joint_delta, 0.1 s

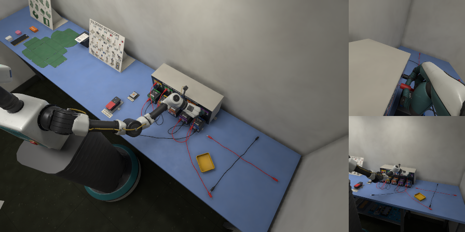R joints 26 39 49 -23 -65 109, 436 -741 122, 28 -39 -88, -35 -89 29, 1, tips 18 35 106, 19 55 109, 6 45 62, -10 43 56, -22 42 51. Torso joints 442. Base. Camera -202 -784 1207, 46 16 -87, 29 -96 -3

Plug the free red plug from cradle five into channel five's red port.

R525492471485514499499t504523484i505478483m500500500r500500500l500500500 B500500500
